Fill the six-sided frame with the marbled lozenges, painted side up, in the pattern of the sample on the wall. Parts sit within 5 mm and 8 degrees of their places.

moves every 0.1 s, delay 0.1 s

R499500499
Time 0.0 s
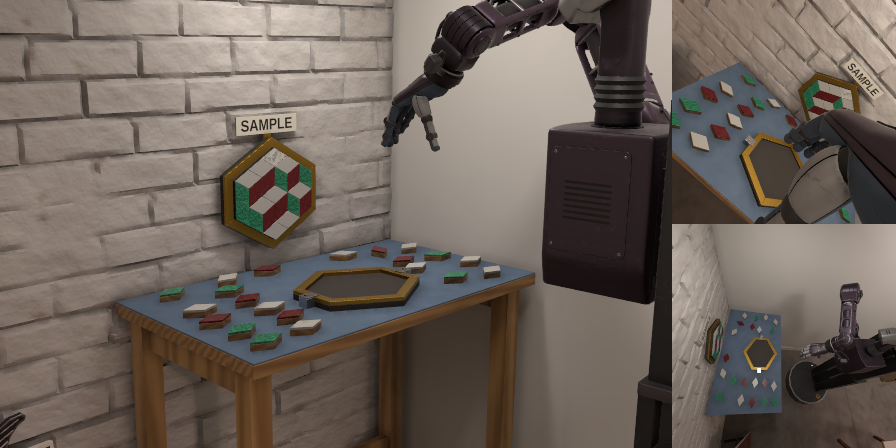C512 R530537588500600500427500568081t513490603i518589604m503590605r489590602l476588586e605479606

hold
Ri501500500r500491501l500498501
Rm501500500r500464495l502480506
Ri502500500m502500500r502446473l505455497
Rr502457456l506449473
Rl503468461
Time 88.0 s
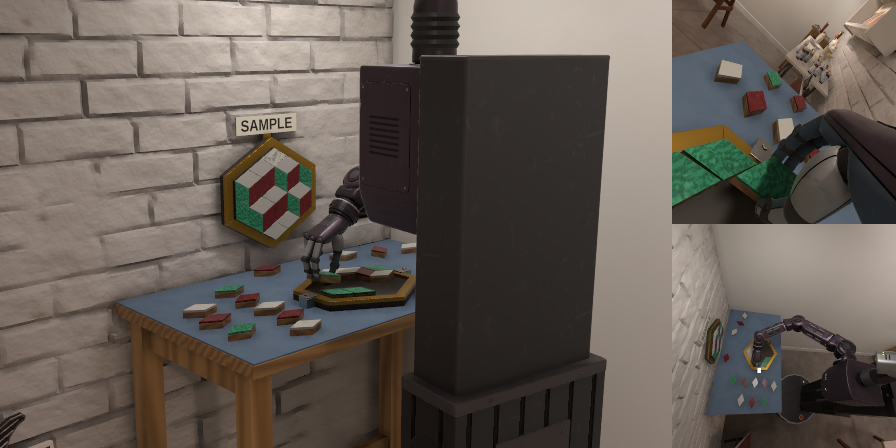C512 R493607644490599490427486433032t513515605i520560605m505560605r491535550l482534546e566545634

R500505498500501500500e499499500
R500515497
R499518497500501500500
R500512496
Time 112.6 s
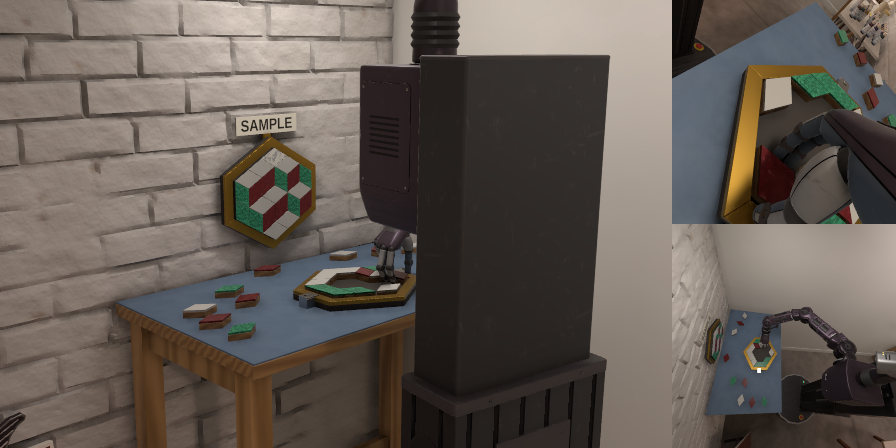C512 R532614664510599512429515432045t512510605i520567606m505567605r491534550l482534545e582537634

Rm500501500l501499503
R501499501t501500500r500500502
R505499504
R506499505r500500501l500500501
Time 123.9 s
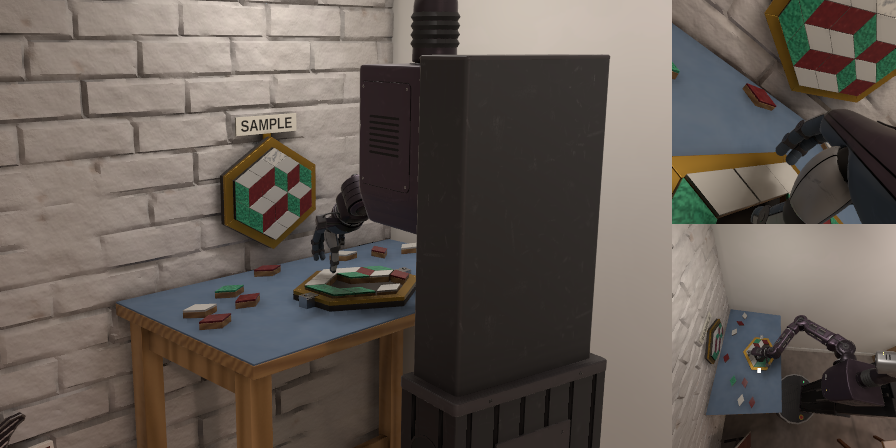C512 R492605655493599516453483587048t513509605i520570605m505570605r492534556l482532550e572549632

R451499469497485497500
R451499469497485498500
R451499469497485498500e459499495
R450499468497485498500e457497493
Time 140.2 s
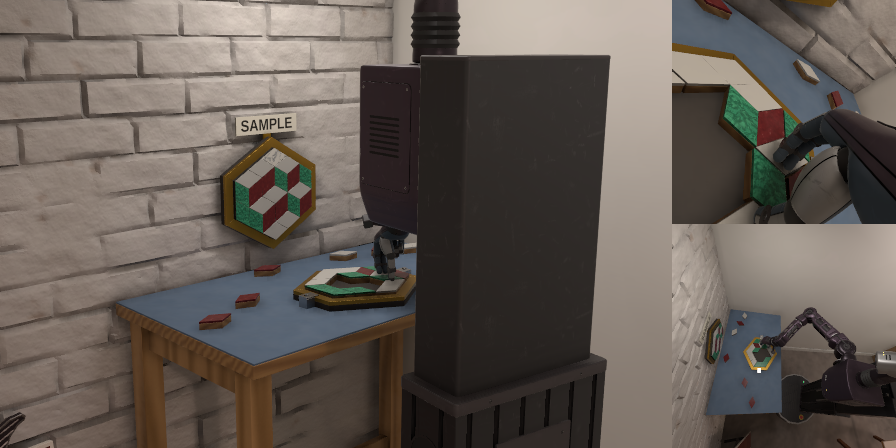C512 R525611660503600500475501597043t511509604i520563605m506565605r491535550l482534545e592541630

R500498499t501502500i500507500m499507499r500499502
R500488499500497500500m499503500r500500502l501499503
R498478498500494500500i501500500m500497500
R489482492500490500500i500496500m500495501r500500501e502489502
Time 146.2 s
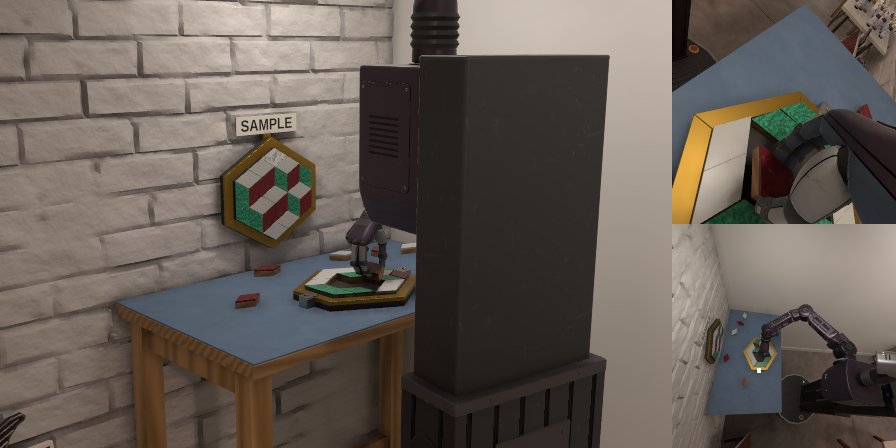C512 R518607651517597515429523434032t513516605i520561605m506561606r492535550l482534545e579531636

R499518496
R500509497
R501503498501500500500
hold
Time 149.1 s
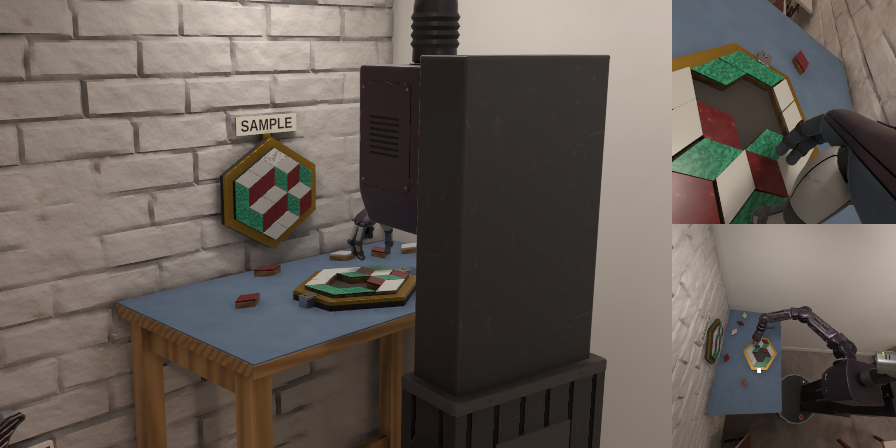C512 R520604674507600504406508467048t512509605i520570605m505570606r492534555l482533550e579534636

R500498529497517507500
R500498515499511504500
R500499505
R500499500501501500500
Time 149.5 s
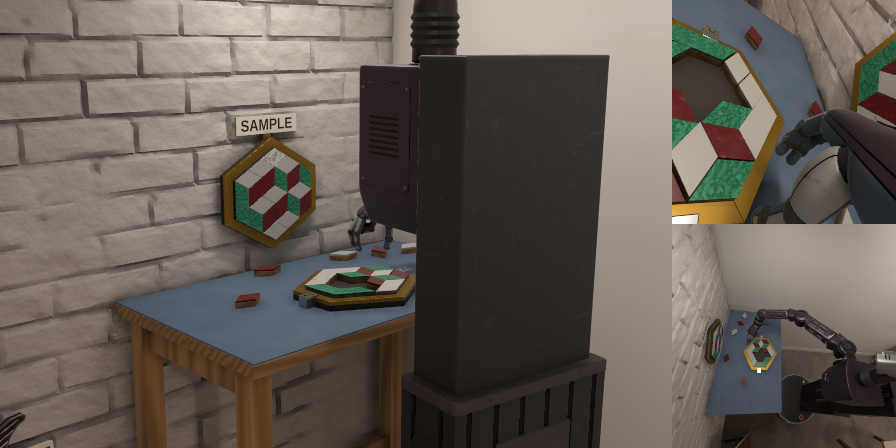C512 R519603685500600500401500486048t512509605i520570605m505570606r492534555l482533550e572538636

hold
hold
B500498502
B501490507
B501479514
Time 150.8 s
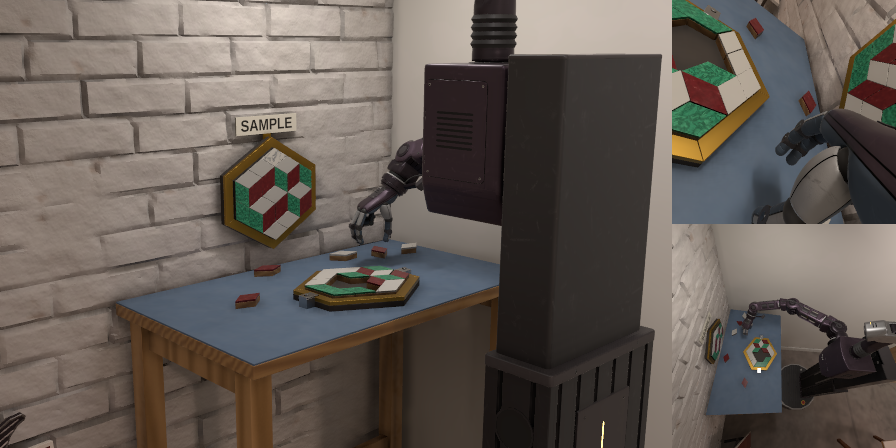C512 R520603702500600500405500470048t512509605i520570605m505570606r492534555l482533550e580538663

B503459528
B503468522
B501479515
B501490507
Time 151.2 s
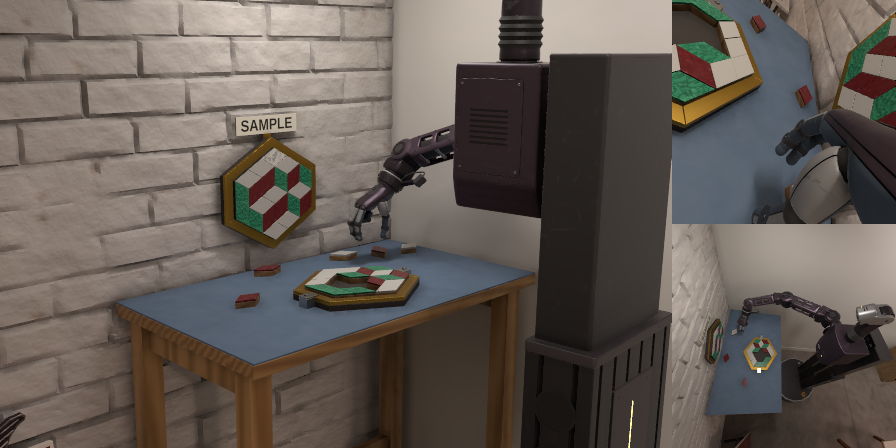C512 R519604711500600500408500462048t512509605i520570605m505570606r492534555l482533550e583538677

hold
hold
hold
hold
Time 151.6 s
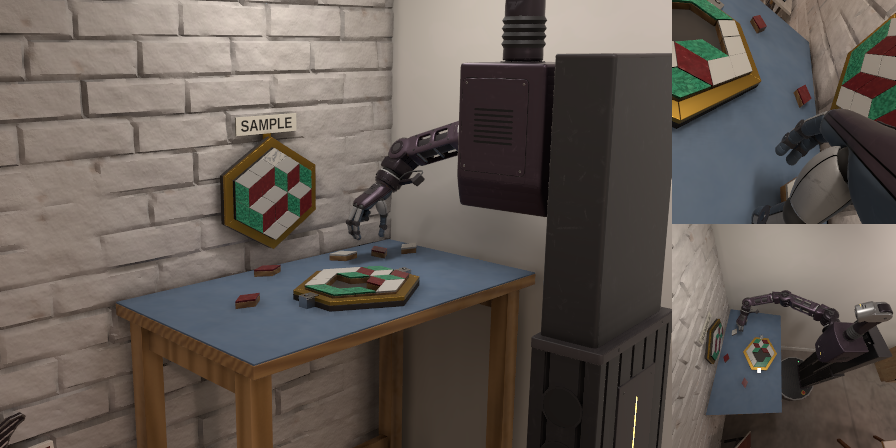C512 R519603712500600500408500461048t512509605i520570605m505570606r492534555l482533550e583538679

hold
hold
R499498498e502501501
Re504503502
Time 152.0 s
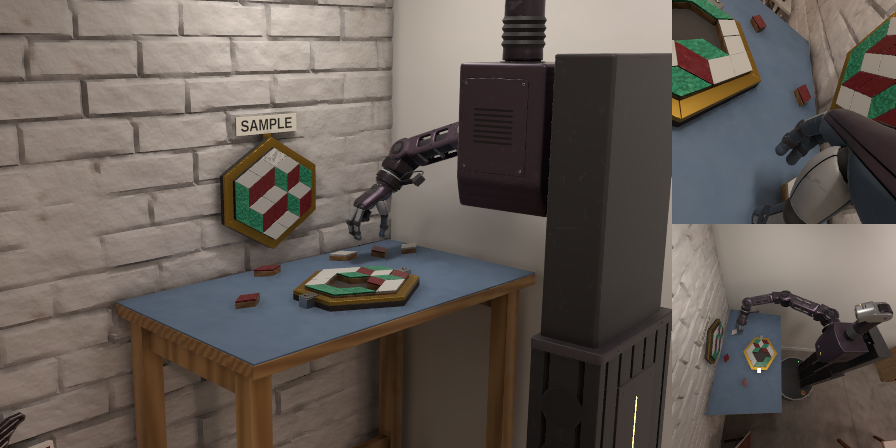C512 R519603712500600500408500461048t512509605i520570605m505570606r492534555l482533550e583538679

Re506506502
R501498499e506507502
Re506508502
Re506509502
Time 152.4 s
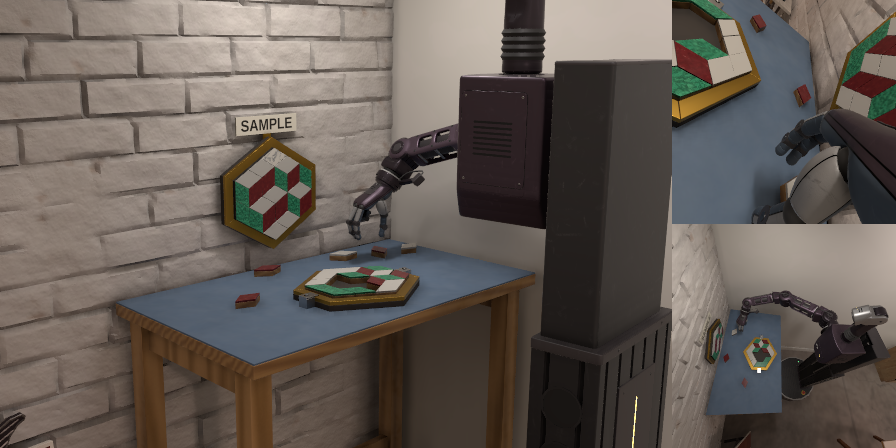C512 R519603712500600500408500461048t512509605i520570605m505570606r492534555l482533550e585540680

Re506509502
Re505509502
Re504509501
Re503509501
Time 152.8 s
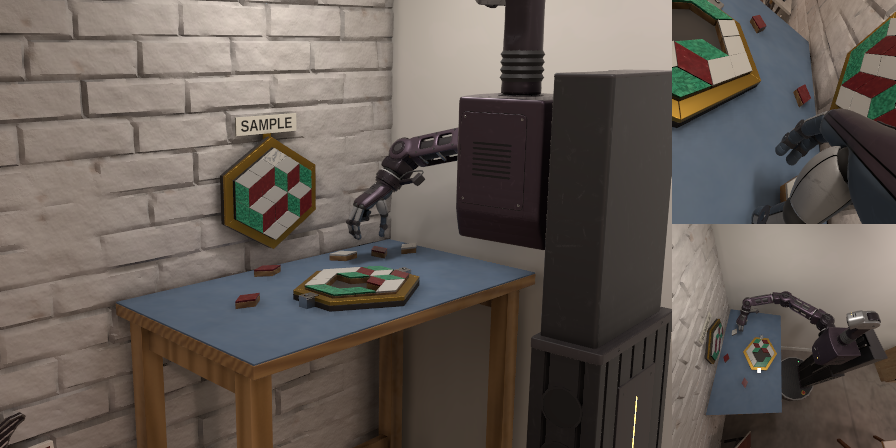C512 R519603712500600500408500461048t512509605i520570605m505570606r492534555l482533550e587544681

R500500498e502507501
Re501505501
hold
hold
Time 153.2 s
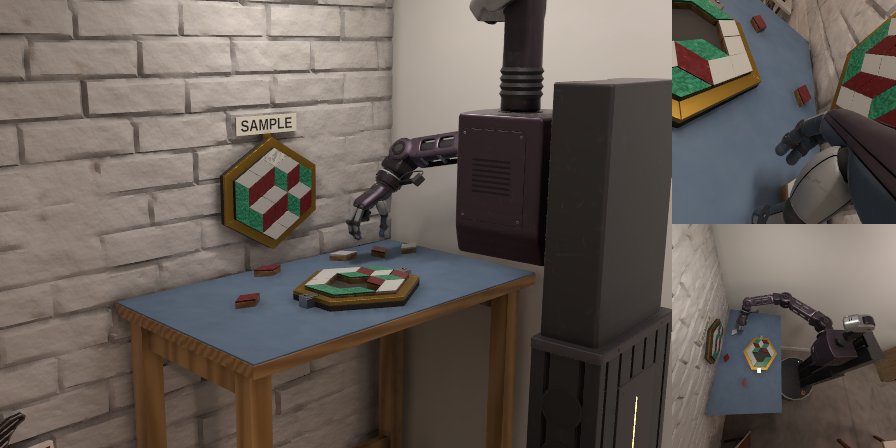C512 R519603712500600500408500461048t512509605i520570605m505570606r492534555l482533550e588547681

hold
R502502504500507500500
R504504510500513500500
R507504516500516500500
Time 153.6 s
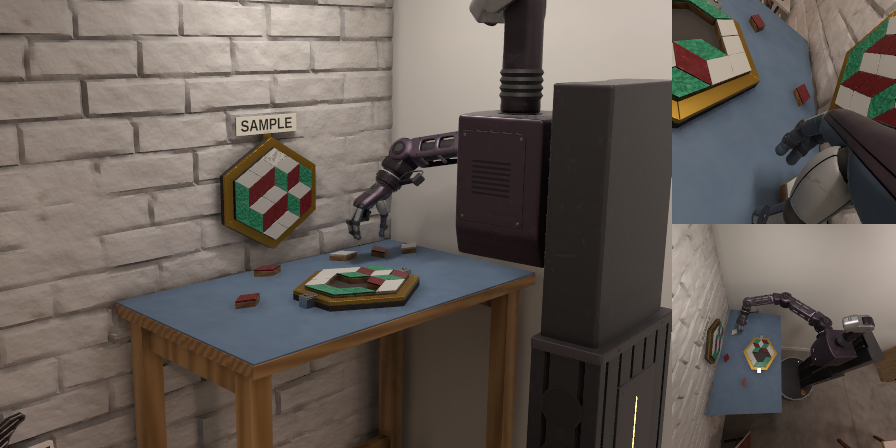C512 R519604713500600500407500464048t512509605i520570605m505570606r492534555l482533550e589547681

R508503520500517500500
R508501522500517500500
R508500522501517500500
R508499521501517500500
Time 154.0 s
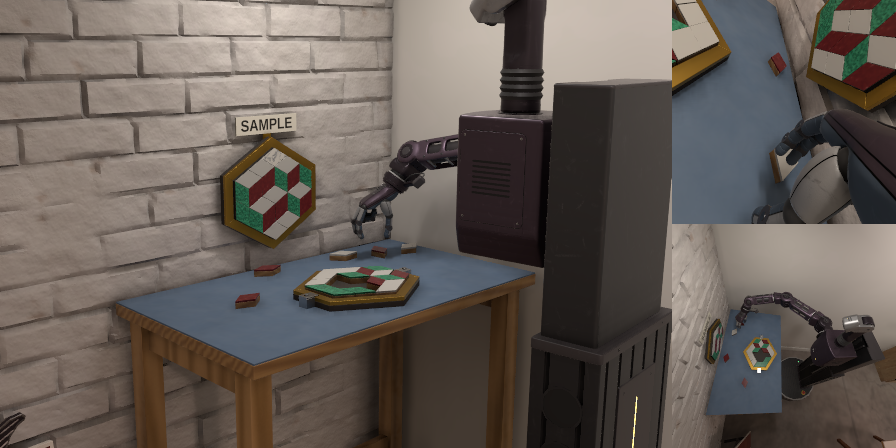C512 R522605721500600499401500487048t512509605i520570605m505570606r492534555l482533550e591548681

R508501521501517500500
R506512518500516500500
R504523513500515500500
R502518506500510500500
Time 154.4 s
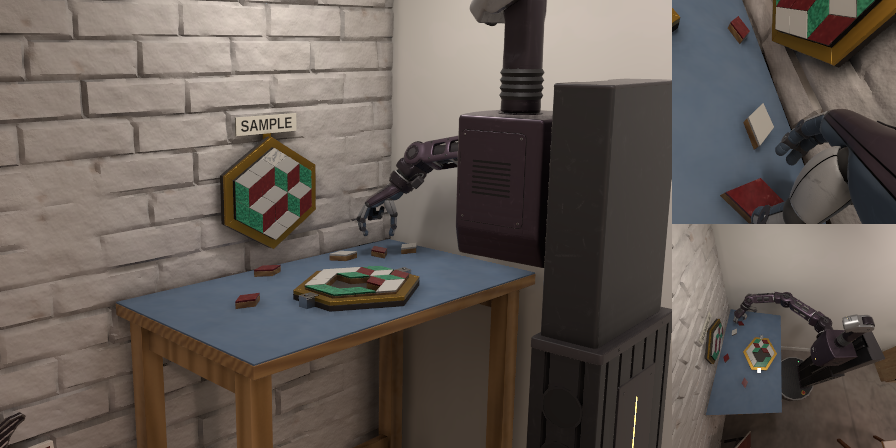C512 R525607730500600500401500511048t512509605i520570605m505570606r492534555l482533550e591549681

R501507501
hold
R501499498501500500500
hold
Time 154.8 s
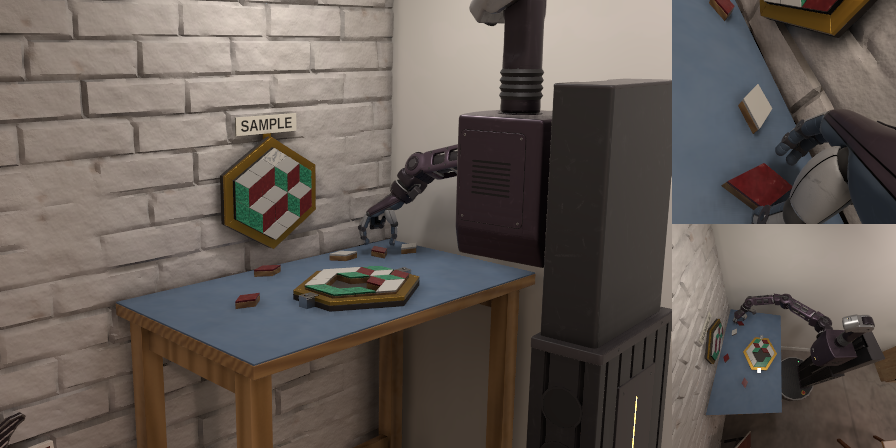C512 R526612732500600500402500520048t512509605i520570605m505570606r492534555l482533550e590551681

hold
hold
R499509499t500505500i500495501m500495500
R499517500
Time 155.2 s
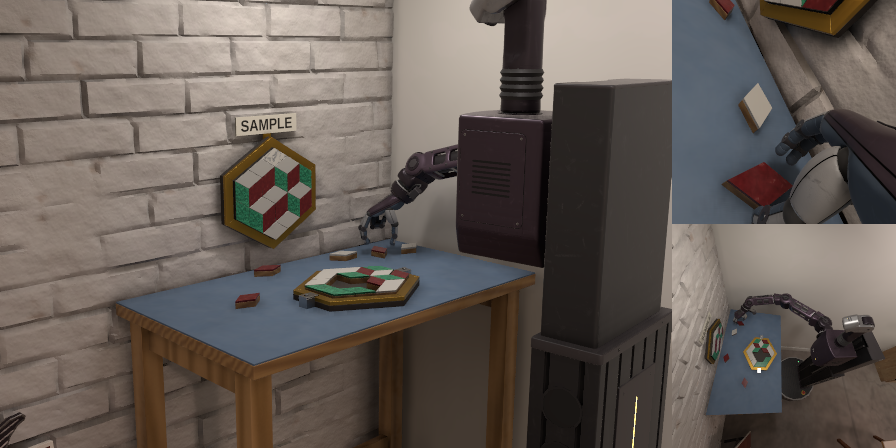C512 R526612732500600500402500520048t512509605i520570605m505570606r492534555l482533550e591551681

R499514500i500495500m500495500
Rt500504500i500494500m500494500
Rt500504500i500493500m500494500
Rt500504500m500494500
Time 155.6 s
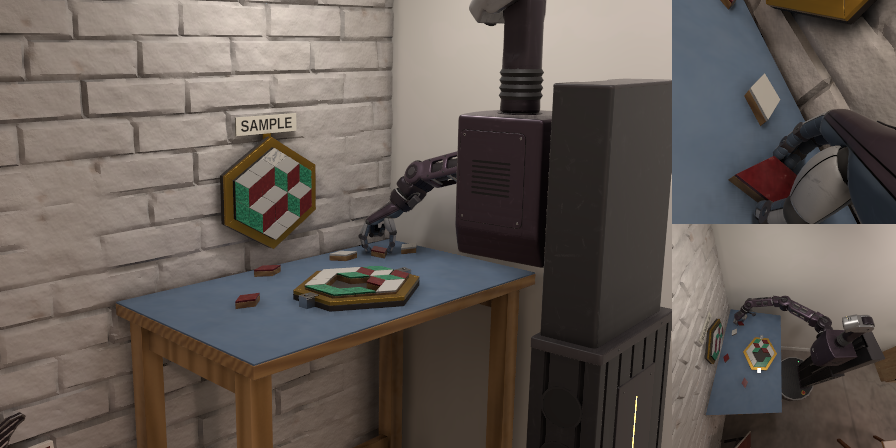C512 R525617733500600500402500520037t512514605i520563606m505564606r492534555l482533550e588554680

Rt500499500i500498500m500494500
R500497499t501504499i499497499m500498499
R500489499500500499500t501508499i499496499r500500498l501500498
R500478497499500498500
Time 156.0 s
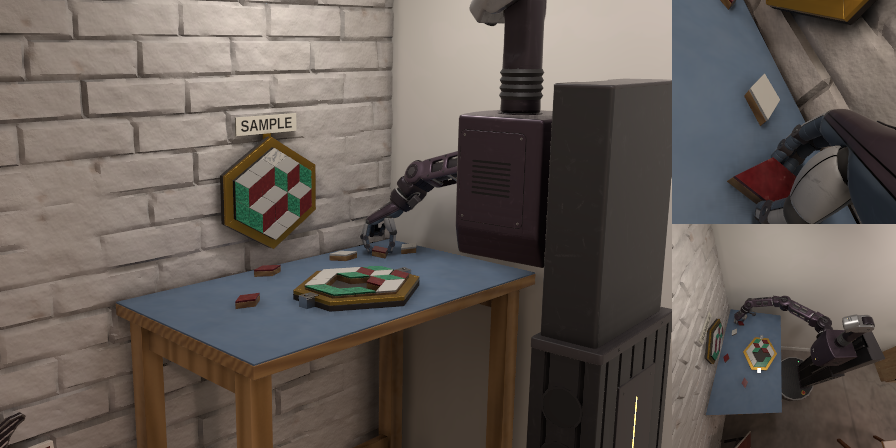C512 R525617733500600500402500520033t513513605i520559606m505559606r492534555l482533550e588554680

R498470487499501498500t500508499i500495499m500497499r500500497e513474504
R497470475499501497500l500500498e521470503
R496480461499502497500r500500498
R494492451499501497500r500500498l500500498
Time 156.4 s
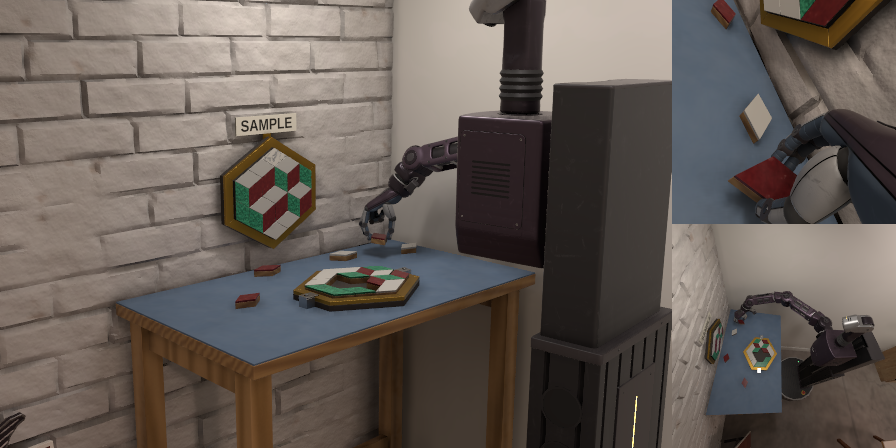C512 R525607728503600499402503521032t512515605i520559606m505560605r492534552l482533548e593545681

R493499446499501496500
R493500446499501496500
R493499446499502497500e504485499
R493499446498502497500e500486499
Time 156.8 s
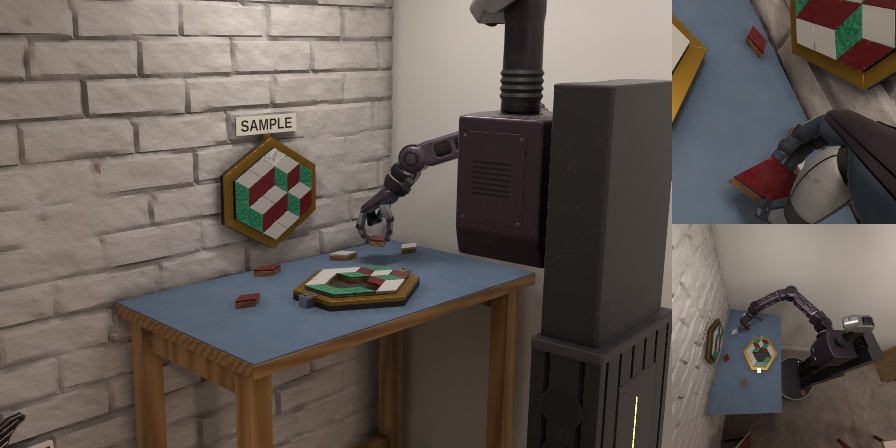C512 R523605708508600499403508522032t512515605i521559606m505560605r492534551l482533546e600538681

R493499446498501497500r500501499l500501499e497487499
R493500447498501496500e492493500
R493500447499502496500e489495500
R493500447499502497500e485496500
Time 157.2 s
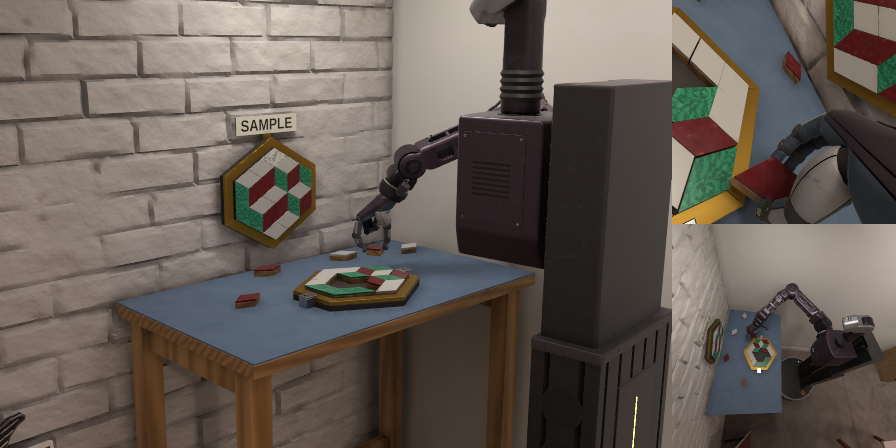C512 R520605686513599497404513524032t512515605i521559606m505560605r492534550l482534545e599533681

R493499447499502497500e482497500
R493499447498501497500e477496499
R493500447498501496500
R493501449499502496500
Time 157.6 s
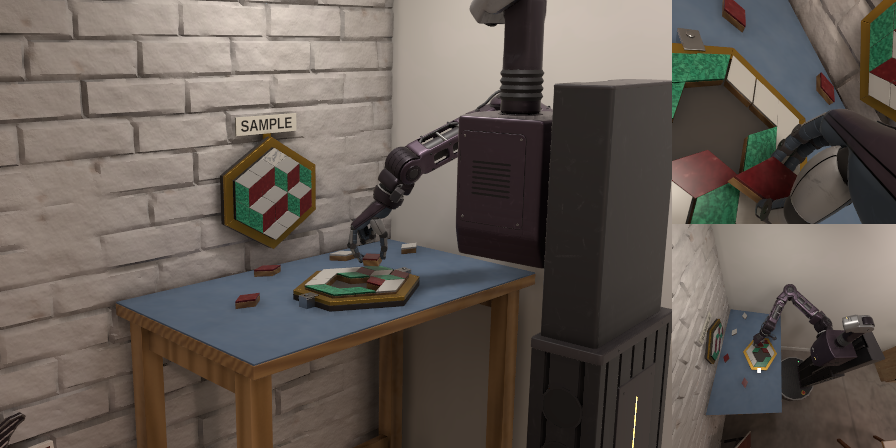C512 R517605665517598495405517526032t512515605i521559606m505560605r492535550l482534545e591531681

R494503457499502497500
R496506467499501497500
R498505481
R499502492499500499500
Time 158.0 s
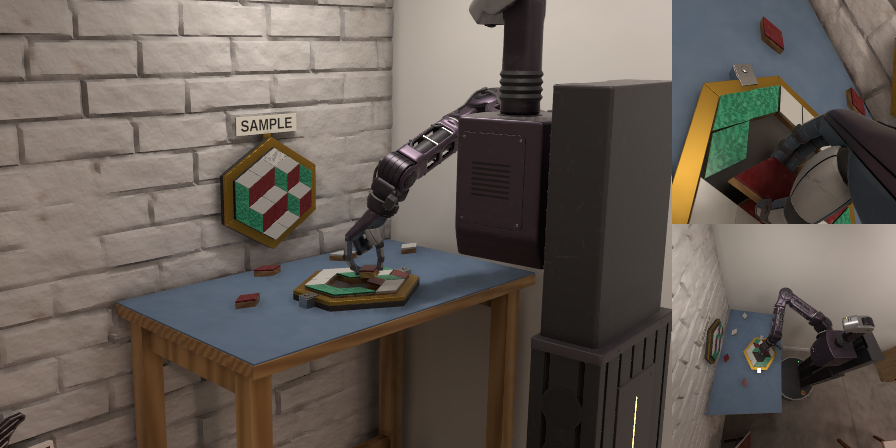C512 R515606647522597494407522528032t512515605i521559606m505560605r492535550l482534545e579531679

hold
hold
R500502499507502498500
R499504499513503496500
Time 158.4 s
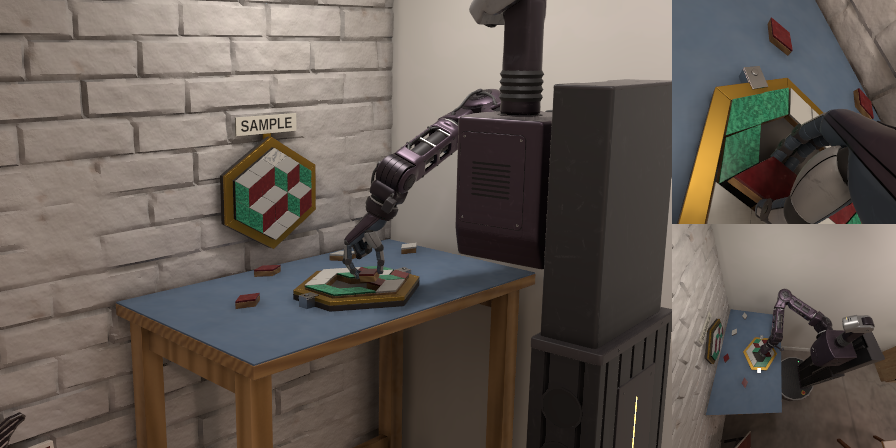C512 R515607645523597493407524528032t512515605i521559606m505560605r492535550l482534545e577532679

R498506498510502496500
R499507498504501498500
R500505496
R499502493499500501500
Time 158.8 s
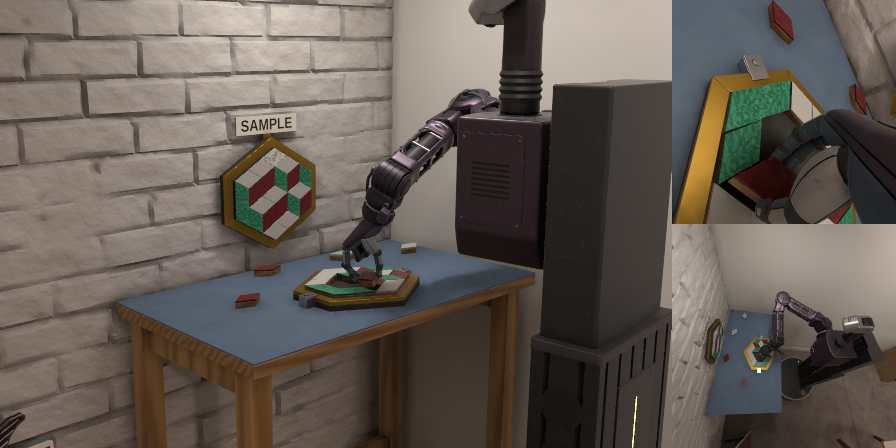C512 R515609645527596504409524533032t512515605i521559606m505560605r492535550l482534545e570532677

R499501496493500502500
R500502502487500504500e521504506
R501505504489500504500
R501507503
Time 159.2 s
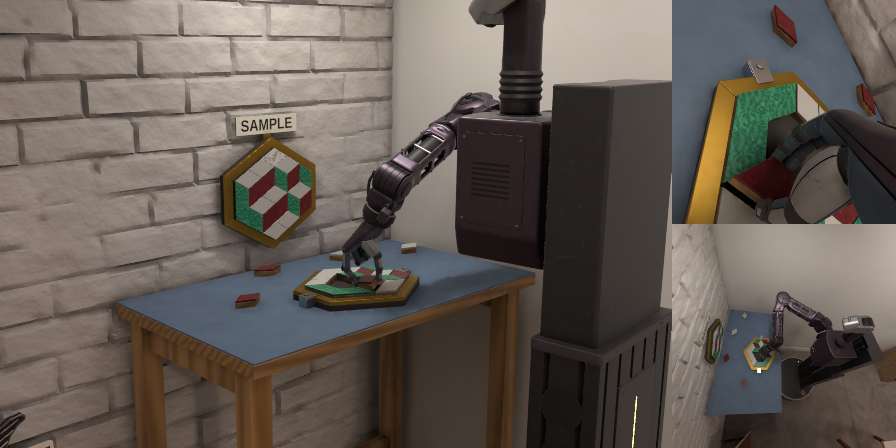C512 R514610644524597495408524531032t512515605i521559606m505560605r492535550l482534545e574534678

R500507500
R500505499
hold
R501501499
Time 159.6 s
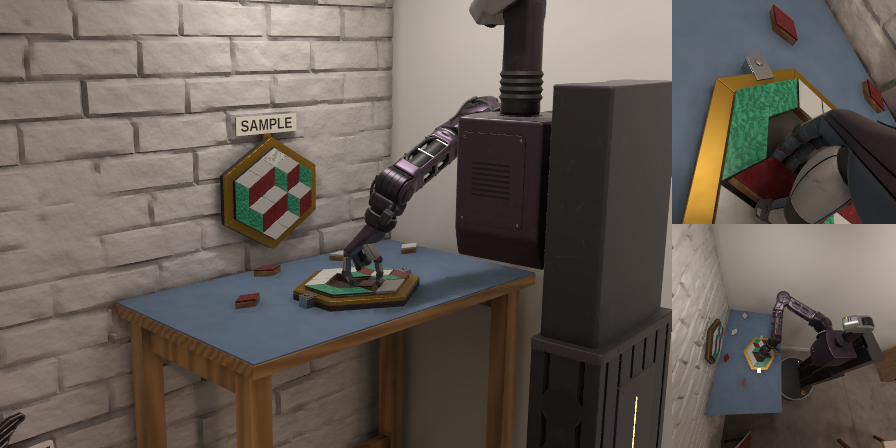C512 R515613645522597491408524530032t512515605i521559606m505560605r492535550l482534545e576536679

hold
hold
Rt501504500i499498500m500499500
Rt501500500i500500501m500499500
Rt500498500i500502500m500502500
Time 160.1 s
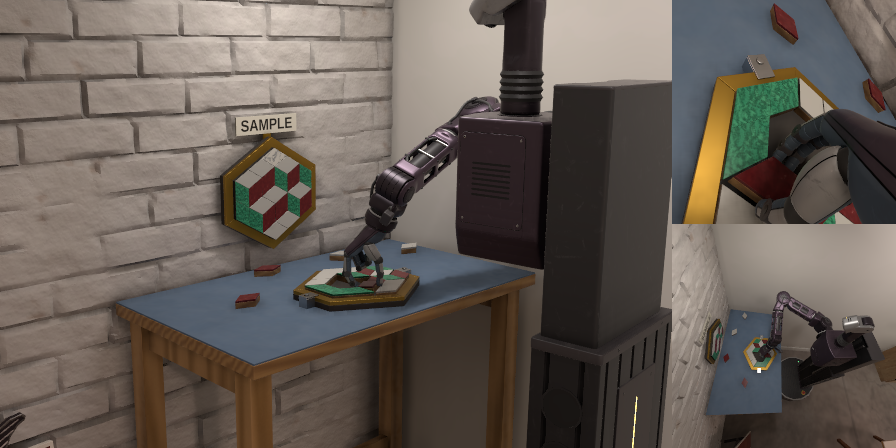C512 R515613645522597491408524530033t512515605i520560606m505560606r492535550l482534545e576536679

Rt500496500i500504500m500504500
Rt500492500i500511499m500510500r500500501l500500501
Rt500492500i500509500m500508500r500500502l500499503
hold
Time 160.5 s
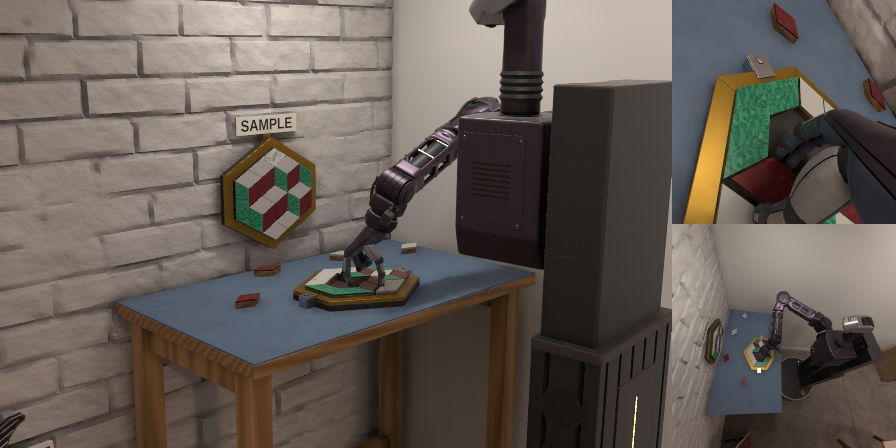C512 R515613645522597491408524530045t512509605i520567606m505567606r492535550l482534545e576536679

Rt500500499i500501500r500500502l500499503
R502499498t500503500
R507499496r500500502
R509499495l501500501
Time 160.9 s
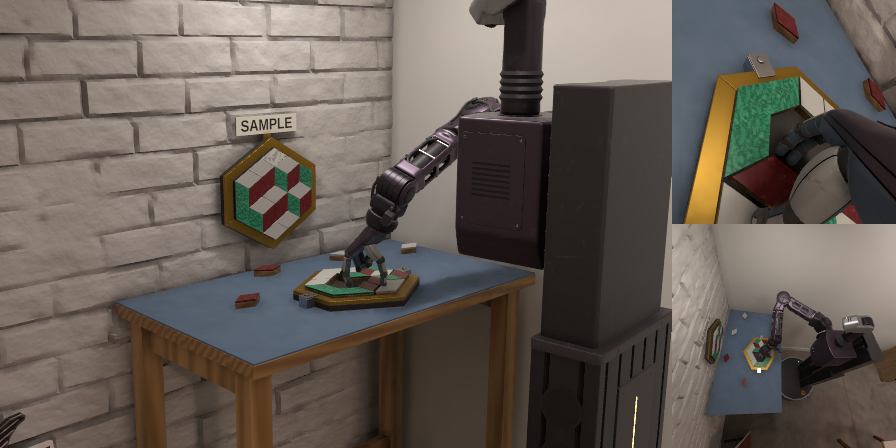C512 R515613645522597491408524530049t513508604i520570606m505570606r492534553l482533549e576536679

R508500495r500500502
R502500497l500500501
R497499499
R495490500501502500500r500499501
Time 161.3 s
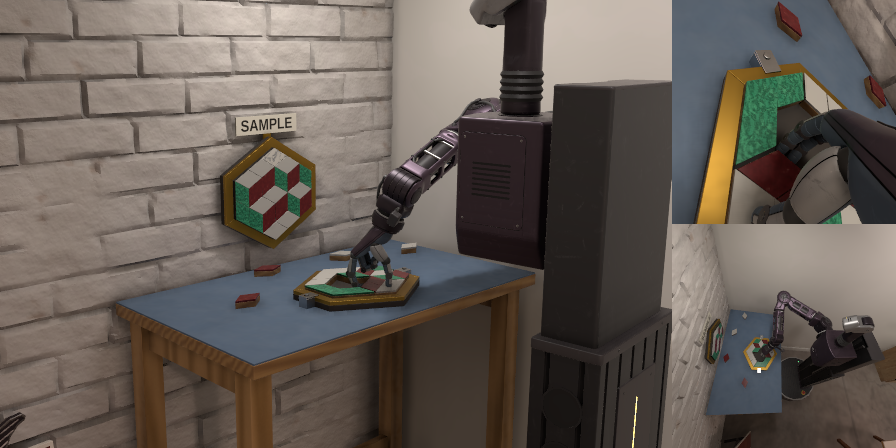C512 R518613644522597491408524530048t513509605i520570606m505570606r492534555l482532550e578537680

R497476500501504502500
R498474503502507503500
R497484512504510505500
R494494522504512506500
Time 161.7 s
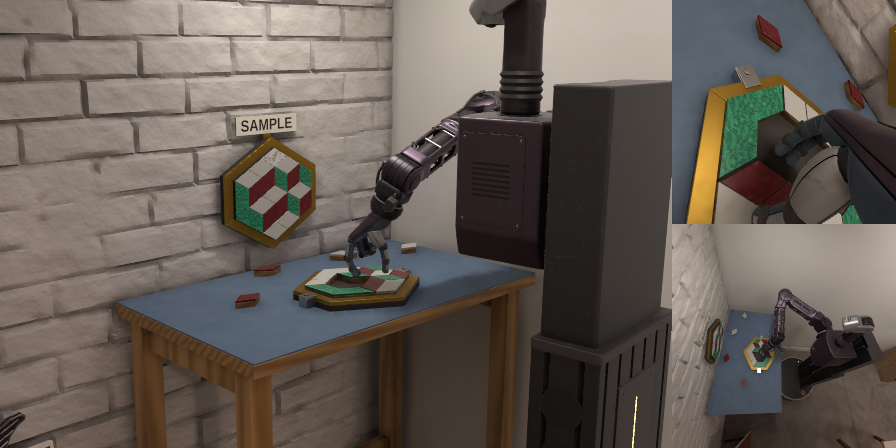C512 R516605645519598492410520538048t513509605i520570606m505570606r492534555l482532550e579533680

R491497531504513506500e510500502
R490497536504513506500e510501502
R489496538505513506500e509501502
R491497534505513506500e506503501
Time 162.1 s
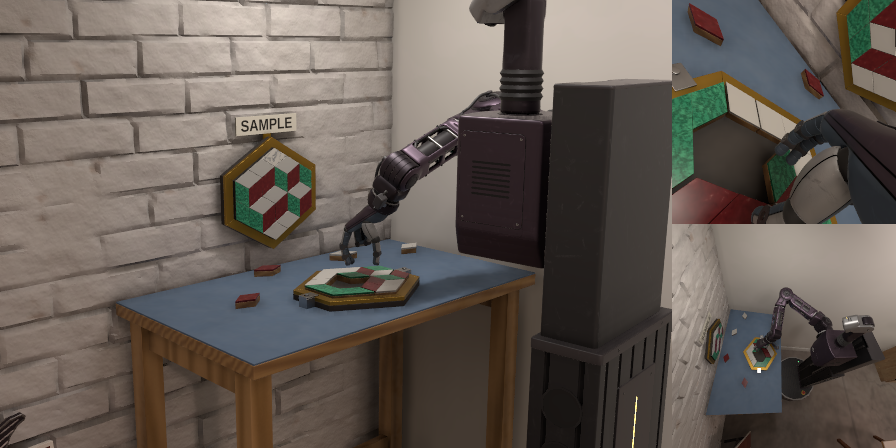C512 R512604659509599495417510555048t513509605i520570606m505570606r492534555l482532550e583533680

R493498527505513506500
R495498517504510505500
R497498507502505503500
R499499501
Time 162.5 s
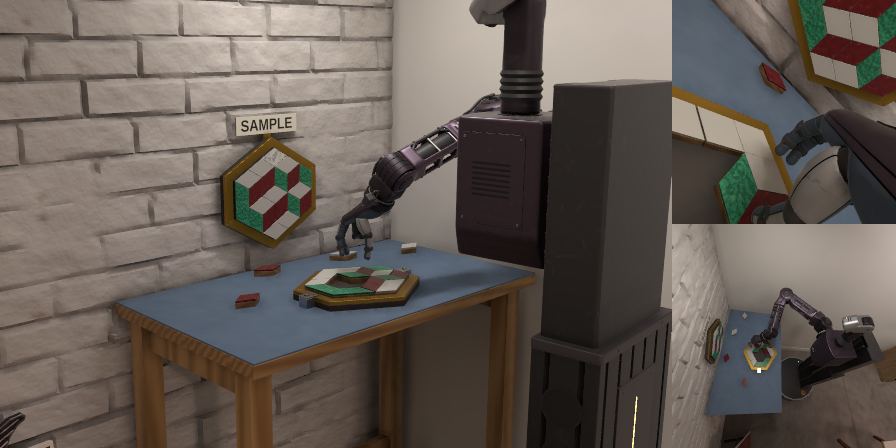C512 R509603669501600500426501567048t513509605i520570606m505570606r492534555l482532550e584534681

hold
hold
B500505500
B501517500
B503532501
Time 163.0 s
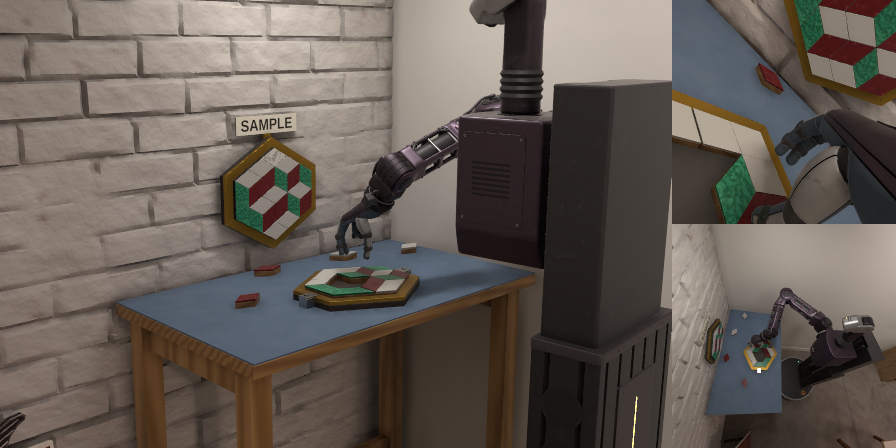C512 R509603669500600500426500568048t513509605i520570606m505570606r492534555l482532550e584535680

B504540501
B503536501
B501523501
hold
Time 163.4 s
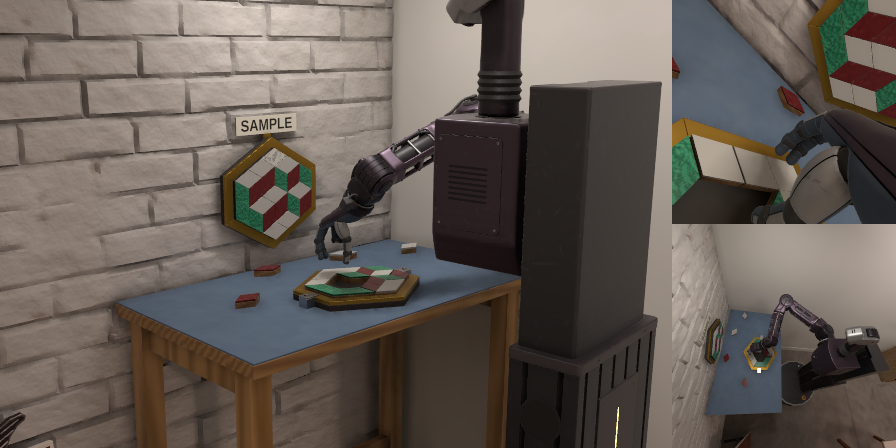C512 R497603658501600500426500567048t513509605i520570606m505570606r492534555l482532550e572535670

hold
hold
hold
hold
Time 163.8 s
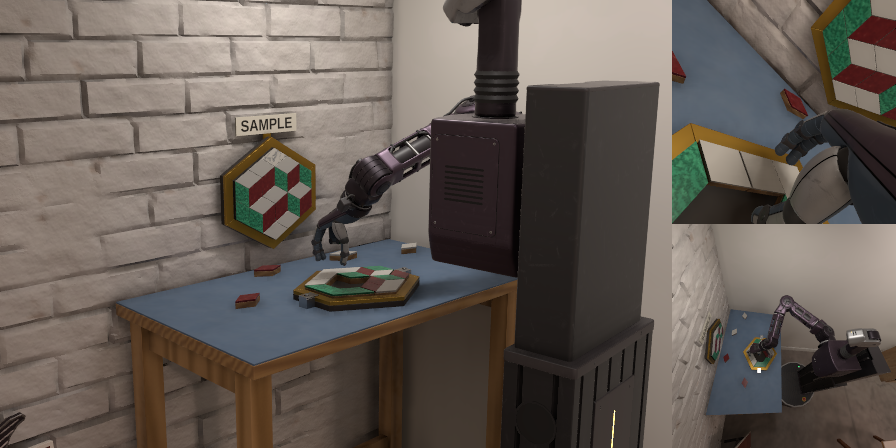C512 R497603658500600500426500567048t513509605i520570606m505570606r492534555l482532550e572535669

hold
hold
hold
R506501510500503500500
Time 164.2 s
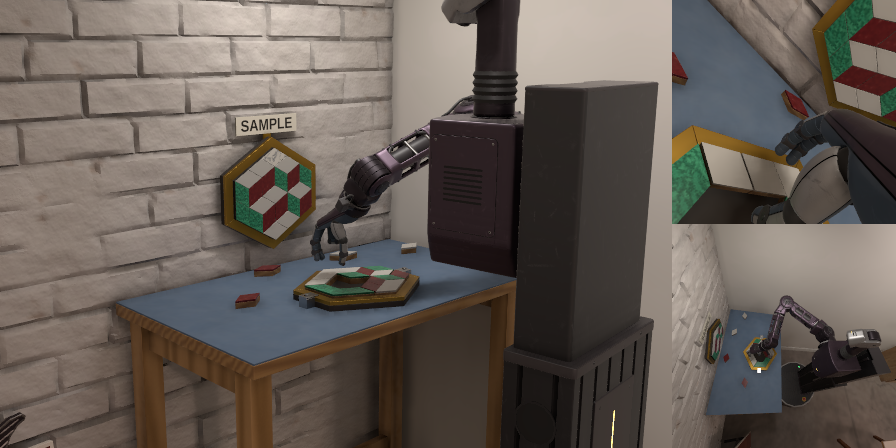C512 R497603657500600500426500567048t513509605i520570606m505570606r492534555l482532550e572535669

R513502522500505500500
R522503535500506500500
R527504544500507500500e534502501
R529503548501507500500e533499499
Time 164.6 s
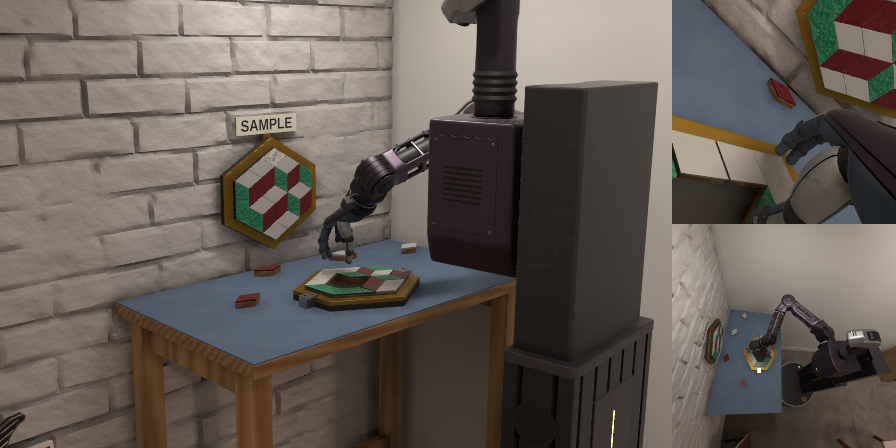C512 R502604666500600499430501571048t513509605i520570606m505570606r492534555l482532550e579536670

R528500548501507500500
R528499548500507500500
R528499549500507500500
R529500549501506500500
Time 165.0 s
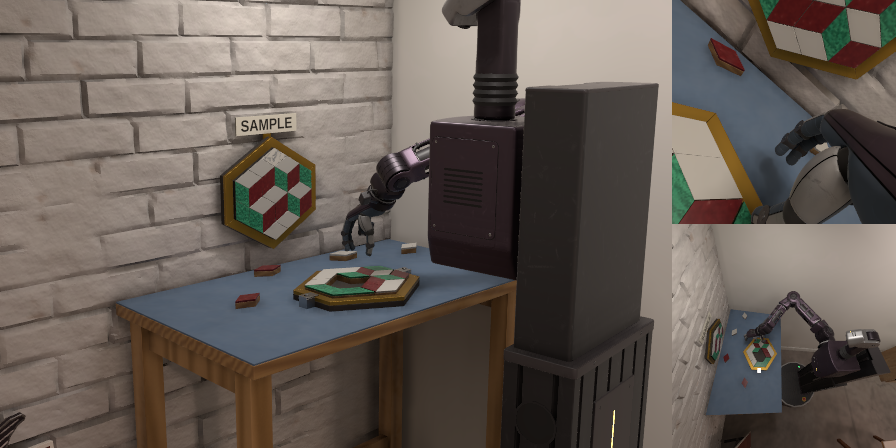C512 R513605686500600499437501578048t513509605i520570606m505570606r492534555l482532550e592536669

R529499549501506500500e516499497
R528499548501507500500
R528499549501507500500
R528500548500507500500
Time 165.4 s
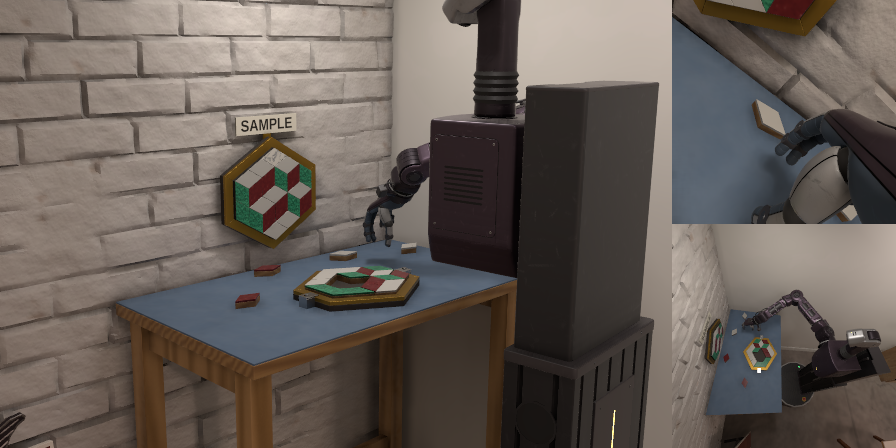C512 R526605707500600500445500583048t513509605i520570606m505570606r492534555l482532550e599536668

R529499549500507500500
R529499548501507500500
R528501547501507500500
R523513539501506500500
